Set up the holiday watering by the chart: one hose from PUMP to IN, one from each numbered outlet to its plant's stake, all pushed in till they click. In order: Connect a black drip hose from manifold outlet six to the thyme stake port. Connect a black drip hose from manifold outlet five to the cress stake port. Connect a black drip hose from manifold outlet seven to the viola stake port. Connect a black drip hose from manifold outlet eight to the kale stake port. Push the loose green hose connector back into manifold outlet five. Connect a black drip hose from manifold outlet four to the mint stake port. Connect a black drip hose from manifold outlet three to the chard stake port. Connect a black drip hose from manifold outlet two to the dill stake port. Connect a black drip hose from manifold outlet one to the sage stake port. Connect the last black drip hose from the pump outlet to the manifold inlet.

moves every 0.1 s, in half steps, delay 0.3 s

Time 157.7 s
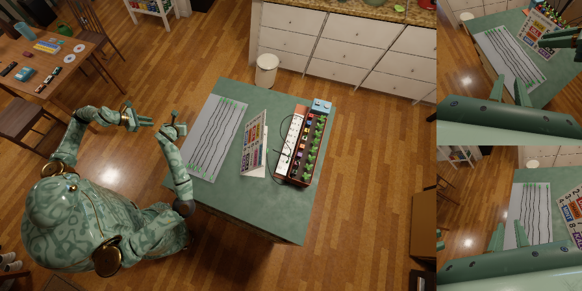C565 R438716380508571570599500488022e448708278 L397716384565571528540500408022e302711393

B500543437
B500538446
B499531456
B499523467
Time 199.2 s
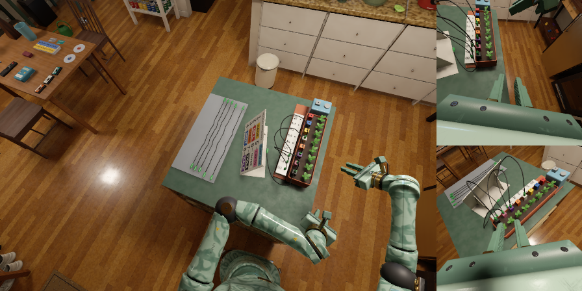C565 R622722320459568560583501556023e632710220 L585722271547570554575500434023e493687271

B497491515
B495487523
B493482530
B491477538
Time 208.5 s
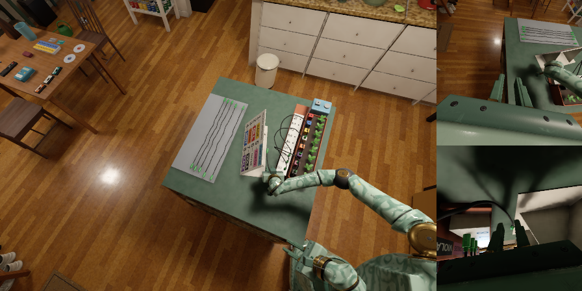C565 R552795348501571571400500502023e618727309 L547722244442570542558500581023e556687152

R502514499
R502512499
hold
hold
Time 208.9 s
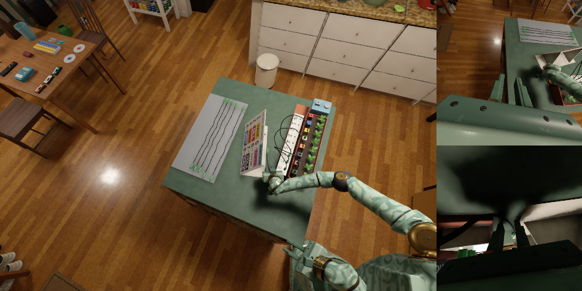C565 R553801350500570571400500500023e617729307 L547722243442570542558500581023e556687152

hold
R502508499497500500478
R502506499
R501504502
hold
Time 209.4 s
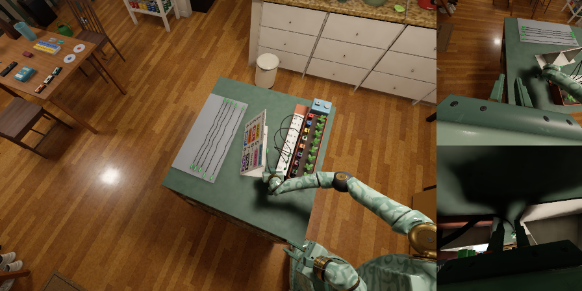C565 R553801350500570572400500500023e617730306 L547722243442570542558500581023e556687152

hold
hold
hold
R502496499
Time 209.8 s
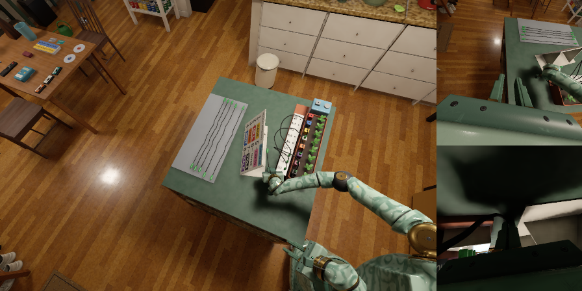C565 R553801350500570571400500500003e617730307 L547722243442570542558500581023e556687152

R504488495
R502472486
R502460476
R501456467500500500500
R498458457e505484511
R495464446500498500500e500486507
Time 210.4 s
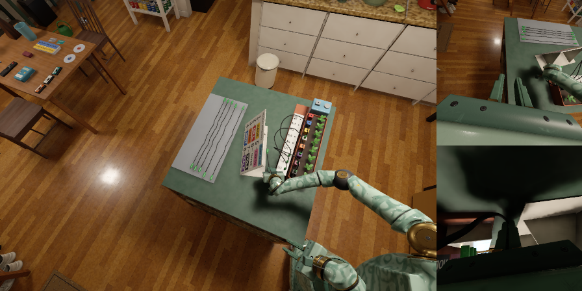C565 R553798349500571571400500500003e619728308 L546722244442570541558500581023e556687152

R491468437500494500500
R492476432500490500500
R492482429500484500500
R494490428499478498500
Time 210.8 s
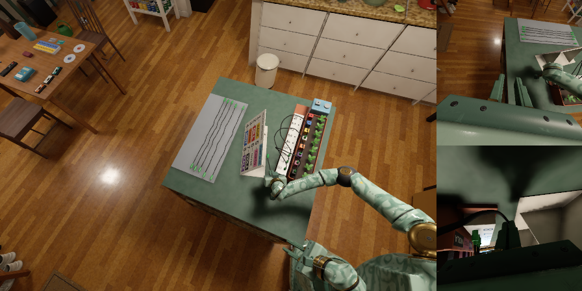C565 R552790340498571571400499498003e620725311 L547722244442570542558500581023e556687152

R494496428499472498500
R498502430500466500500
R501508434500460500500
R509518441498456501500
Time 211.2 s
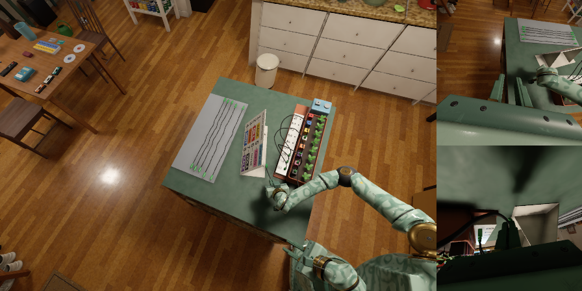C565 R551786325490571570401500487003e621726311 L547722244442570542558500581023e556687152

R512524449498452501500
R516526454498452501500
R515528457498454501500
R514528465498462501500
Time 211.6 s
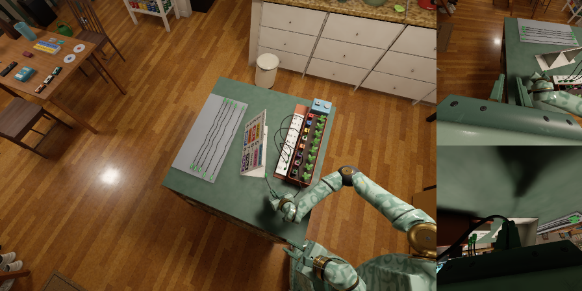C565 R550787313474571566407500464003e624727312 L547722244442570542558500581023e556687152

R511528475498474501500
R508526484500484500500
R505526494500492500500
R503518498
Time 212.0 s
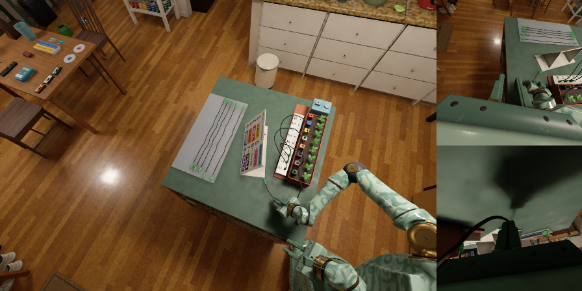C565 R553794303453571552426500433003e631726315 L547722244442570542558500581023e556687152

R502508499
R502504499500498500500
hold
R502502499
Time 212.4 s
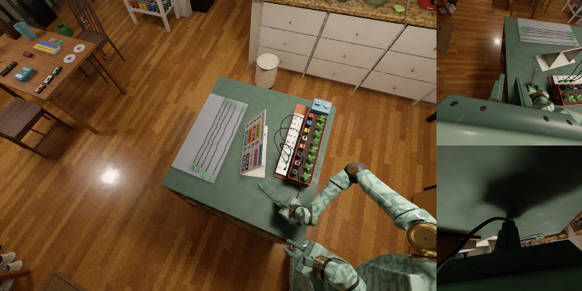C565 R554799301449571548431500427003e632727315 L547722244442570542558500581023e556687152

hold
hold
hold
R500498500500502500528
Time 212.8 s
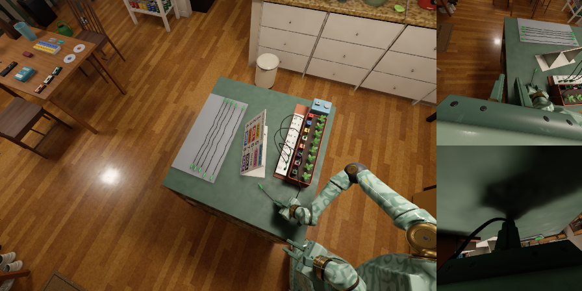C565 R554800301448571548432500427003e632727315 L547722244442570542558500581023e556687152

hold
hold
hold
hold
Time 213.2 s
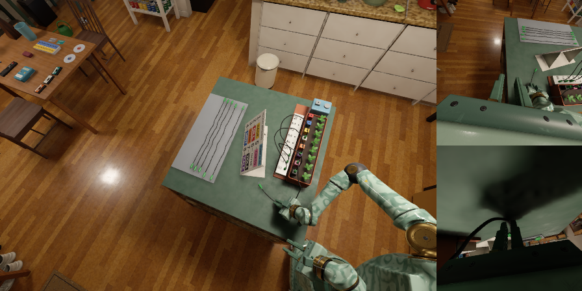C565 R554800301448571548432500427023e632727315 L547722244442570542558500581023e556687152

hold
R498492501
R495480504
R491470512
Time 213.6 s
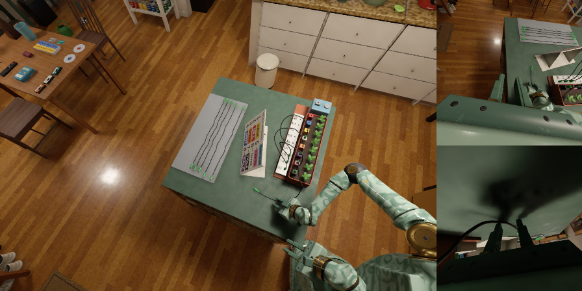C565 R554800301449571548431500427031e632727314 L547722244442570542558500581023e556687152

R482466523
R470468537
R459476552
R453486562501500502500
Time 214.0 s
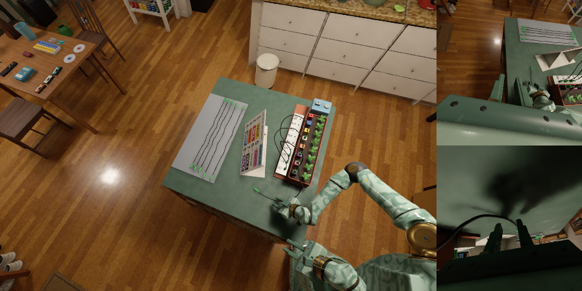C565 R553797302449571548431500427031e632725315 L547722244442570542558500581023e556687152

R452490563
R459490552e483486500
R472492536
R484496522
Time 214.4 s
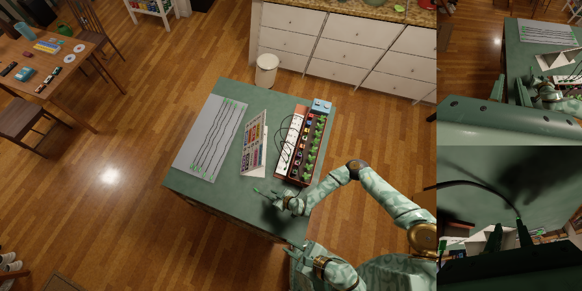C565 R545792312449571548431500427031e631722317 L547722244442570542558500581023e556687152

R494498509
R498498504
hold
hold
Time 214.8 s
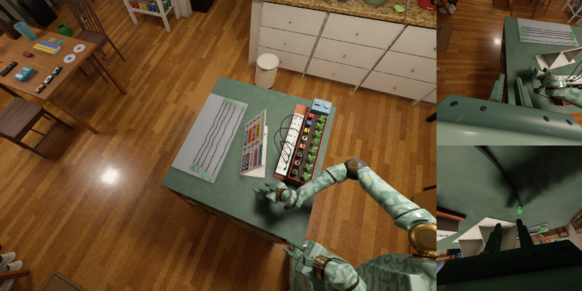C565 R539790320449571548431499427031e628720317 L547722244442570542558500581023e556687152

hold
R488504497502500499492
R472508493
R458512491502502499500
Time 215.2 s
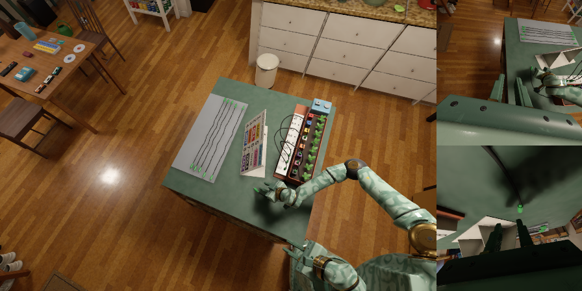C565 R538790321448571548431499427031e628720317 L547722244442570542558500581023e556687152

R456518490500504500500
R468528494
R485534496501502502500
R498532497
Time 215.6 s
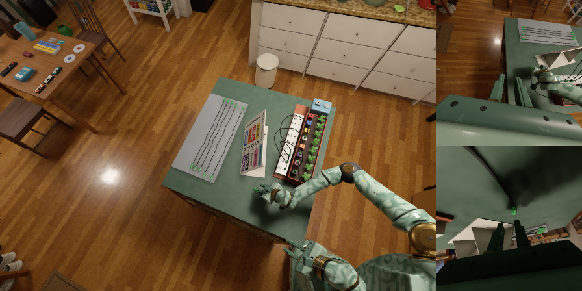C565 R532793320450571549431501428023e623722314 L547722244442570541558500581023e556687152

R502526499
R502518499
R502510499
R500504500
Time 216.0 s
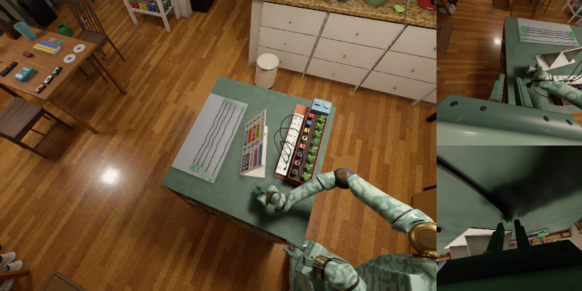C565 R529799319450570550429500429023e618726309 L547722244442570542558500581023e556687152

hold
hold
hold
R500504500499500498477
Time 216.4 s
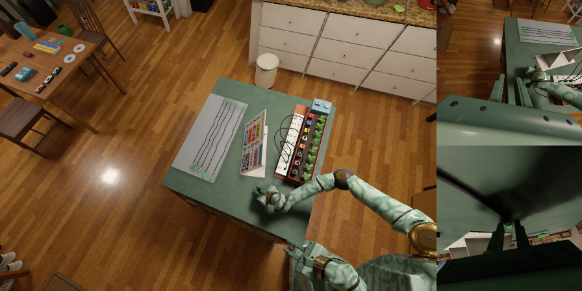C565 R529801319450570551430501429023e617728308 L547722243442570542558500581023e556687152

hold
hold
R500504500
hold
hold
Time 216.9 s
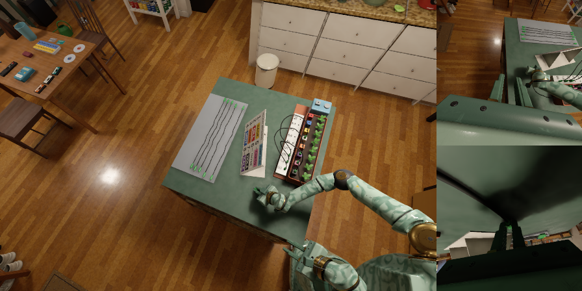C565 R529801319450570551429501429012e617728308 L547722243442570542558500581023e556687152

R502490499 L500502490
R502472499 L498504477
R503442498 L496506458
R505422494 L500508443500502500500
R506414495496504501500 L500512433
R506416498487508499500 L498514430
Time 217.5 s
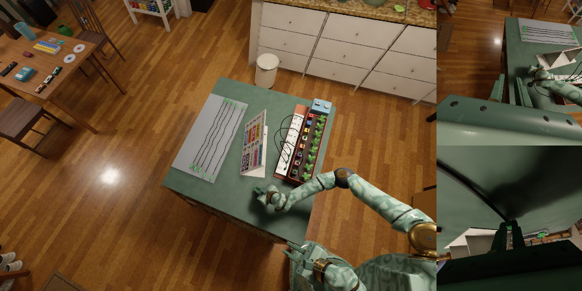C565 R529797319450571550430501429012e618726309 L546722240442570542558500581023e555687150

R506426498476516498500 L495514429
R506436498468522496500 L496512431499502498500
R505442496460528497500 L498512430
R506446498458530496500 L497512428
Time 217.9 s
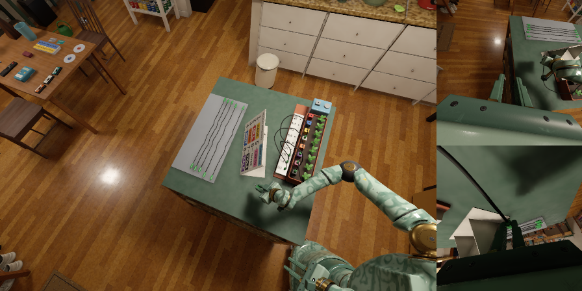C565 R530782318451573548428497431012e622719314 L546725228442570542559500581023e553689137

R505448496456530495500 L497512428
R505446496455530496500 L498514430498502501500
R505444496455530496500 L498514430
R505444496456530498500 L498514430
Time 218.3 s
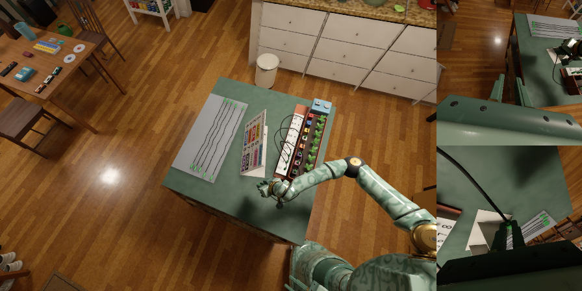C565 R532769317461586533415480451012e622713317 L546728211443570543560499580023e553691122

R504446495456530498500 L498512430
R504446495458530496500 L498512430499502498500
R504444495456530495500 L497512428
R504442495455530496500 L496514431
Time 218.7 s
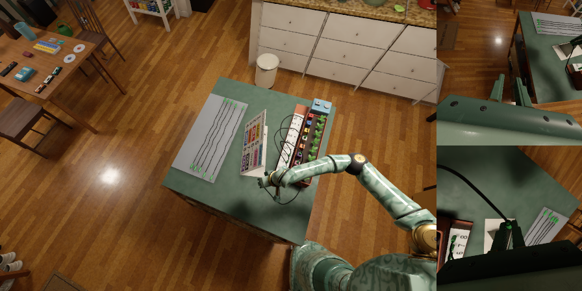C565 R533757316467594510407470479012e622707318 L545731197443570543561500579023e556694105

R504442495456528498500 L498512437
R504442495456528498500e504476505 L495510446500502500500
R502444496456530498500 L498506467
R500446497459528498500
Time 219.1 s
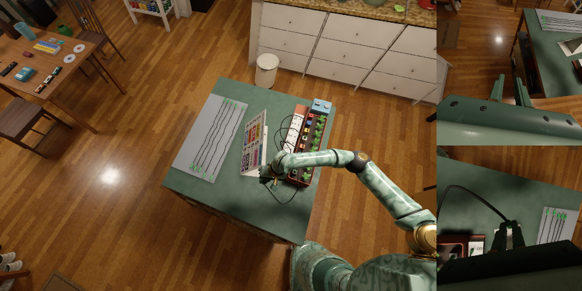C565 R533746314469594486405470509012e622703319 L545733182444571544562500579023e564697088

R502466499473516497500 L500500500
hold
hold
R500498497
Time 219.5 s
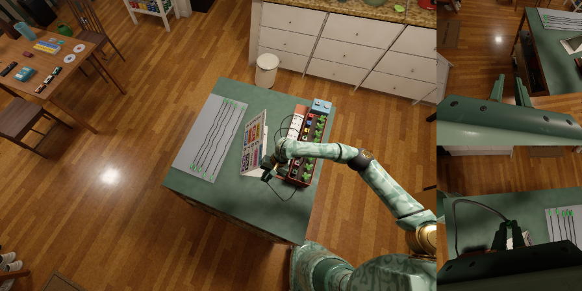C565 R534734313465587465409478536012e623699320 L544734176445570545563500578023e570698079

hold
hold
hold
hold
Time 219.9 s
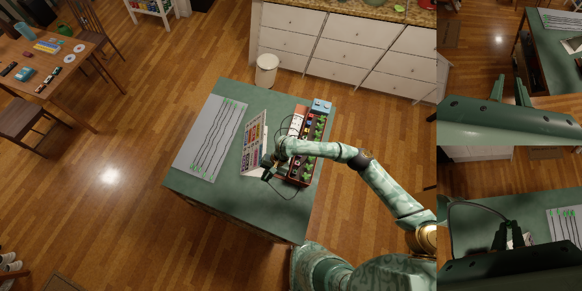C565 R534734313466587464409479537012e623699320 L544734176445571544562500578023e570698080

hold
hold
hold
hold
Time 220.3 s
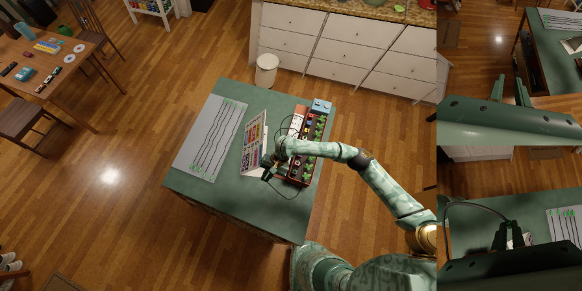C565 R534734313466587464409479537012e623699320 L544734176445571544562500578023e570698080

R500490500494506499500
R500480497487510499500
R500466497479516498500
R502456496470520497500
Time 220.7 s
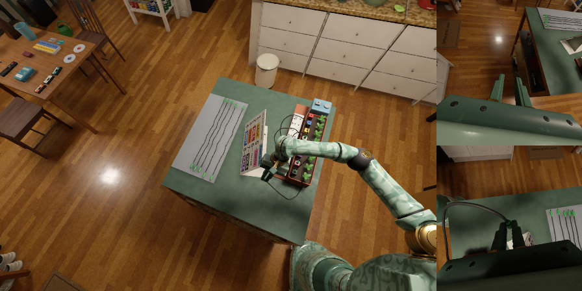C565 R534734313466587463409480537012e623699320 L544734176445571544562500578023e570698080

R502450496465522496500
R502452496466522498500
R500462497473518497500
R500474497482512499500
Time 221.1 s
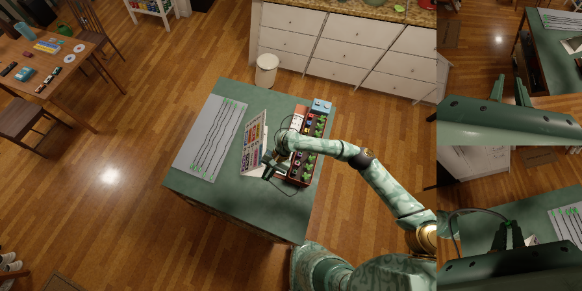C565 R534726313462580454415489551012e623698320 L544734176445571544562500578023e570698080

R499486498490506500500
hold
hold
hold
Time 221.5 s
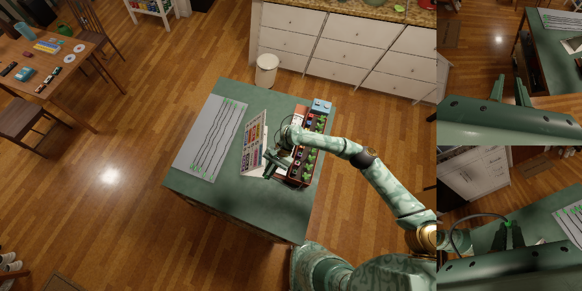C565 R534719312457571445421500561012e624697321 L544734176445571544562500578023e570698080

hold
B499498501
B497495502
B495492504
R504498502 B494489505
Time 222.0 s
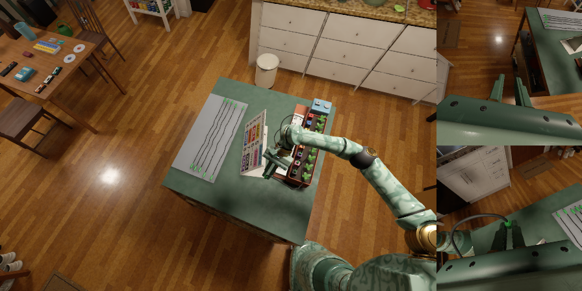C565 R534719312457571445421500562012e625697321 L544734176445571544562500578023e570698080

B492486506
B490484507
B489481508
B488478509
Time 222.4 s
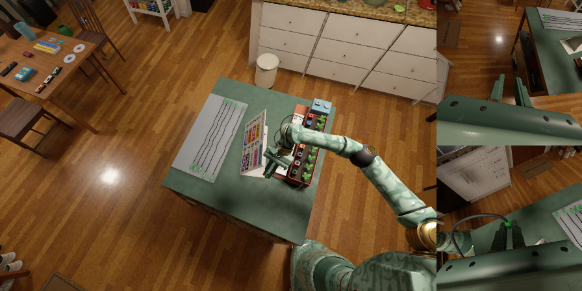C565 R535719314457571444421500561012e626697323 L547734178444571544562500579023e574698082

B486476510
B485473511
B484471513
B482469514
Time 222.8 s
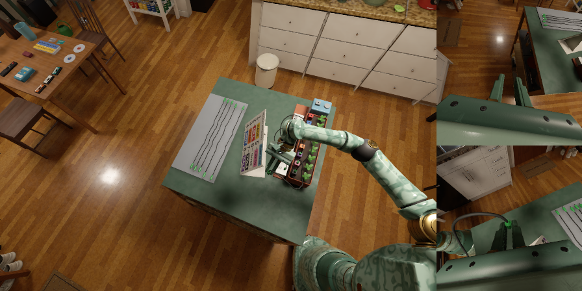C565 R538719318458571443419500559012e628697330 L553734182443571543560500580023e582698087

B481467514
B480465515
B479463516
B478462516
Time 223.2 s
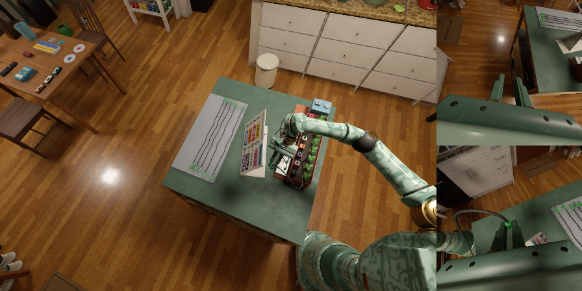C565 R542719324461571442417500556012e632697339 L562734189442571540557500582023e595698095

B478460517
B477459518
B476458518
B476457518
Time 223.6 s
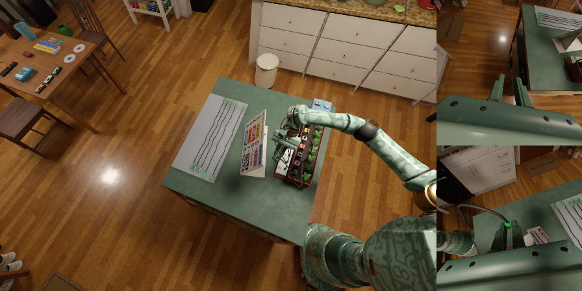C565 R547719333463571440415500552012e636697352 L573734199440571538553500585023e610698106

B476456519
B475456519
B475456519
B475456519
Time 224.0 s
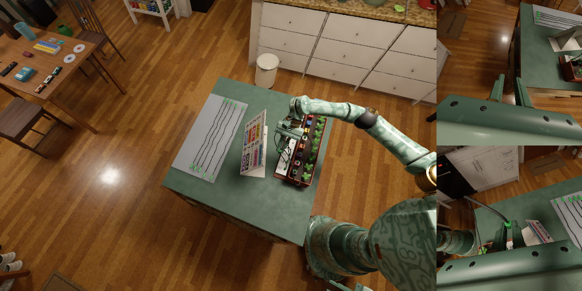C565 R552719343466571438412500548012e640697367 L585734211438571534548500587023e627698120

B475456519
B475456519
B475456518
B476457518
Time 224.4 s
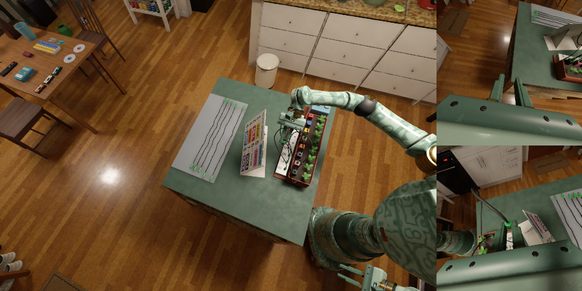C565 R557719354470571436410500543012e644697383 L598734224436571531543500590023e645698135

B477458518
B477459518
B477461517
B478462516
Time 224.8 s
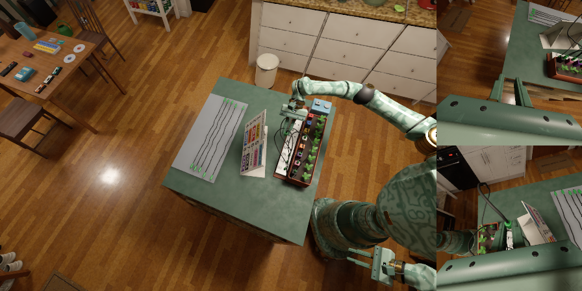C565 R562719365474571435407500538012e646697398 L609734237435571527538500592023e661698152

B480463515
B481465515
B481467514
B482469513
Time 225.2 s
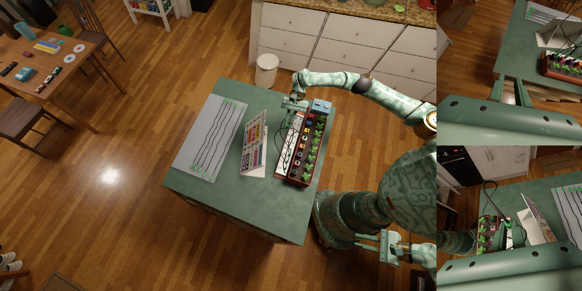C565 R565719375477571434406500533012e648697413 L619734250433571524534500594023e675698167

B484472513
B485474512
B486476510
B488478509
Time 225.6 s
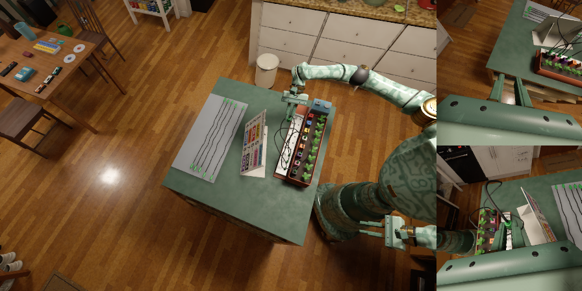C565 R567719384480571433404500529012e649697425 L626734261432571521530500595023e686698181

B489481508
B490484507
B492487506
B494490505
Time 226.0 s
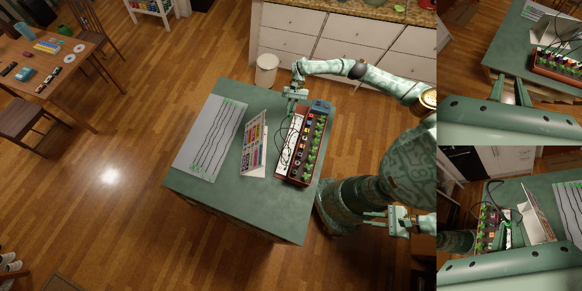C565 R569719391482571432403500526012e649697434 L632734270432571519527500596023e693698191

B496492503
B497495502
hold
hold
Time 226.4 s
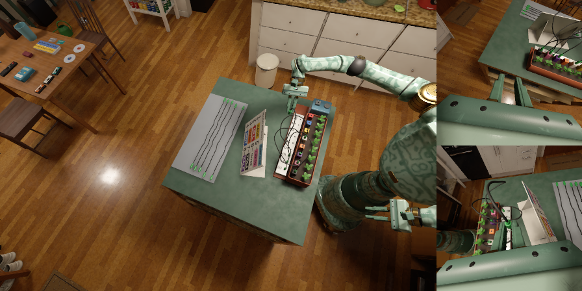C565 R570719394483571432403500524012e649697439 L635734274431571518525500597023e698698197

hold
hold
hold
hold
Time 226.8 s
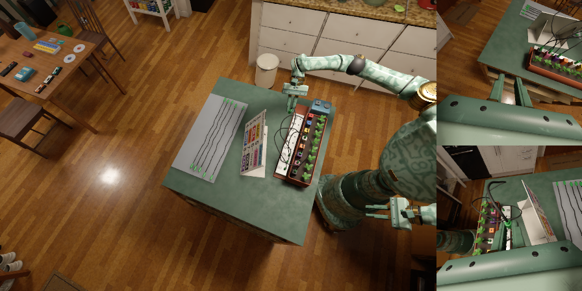C565 R570719395483571432403500524012e649697440 L636734275431571518525500597023e699698198

hold
hold
B499498501
B496492504
